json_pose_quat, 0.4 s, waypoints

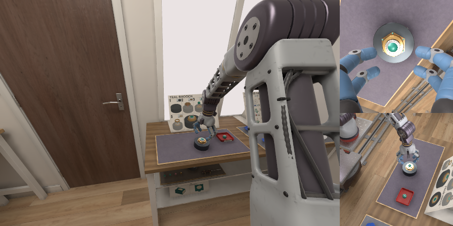R 866 -125 909, 8 -2 -100, -87 -50 -6, 59, tips 18 -37 137, 18 37 137, -18 38 138, -18 -37 137. Camera 329 175 1332, 89 -14 -43, -16 -99 0
{"arm": {"position": [0.866, -0.125, 0.909], "rotation": [0.012, -0.864, 0.502, -0.039], "gripper": 0.059, "thumb": [0.018, -0.037, 0.137], "index": [0.018, 0.037, 0.137], "middle": [-0.018, 0.038, 0.138], "ring": [-0.018, -0.037, 0.137]}}

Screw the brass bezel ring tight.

{"arm": {"position": [0.822, -0.115, 0.965], "rotation": [0.032, -0.908, 0.383, -0.170], "thumb": [0.018, -0.037, 0.138], "index": [0.018, 0.037, 0.138], "ring": [-0.018, -0.037, 0.138]}}
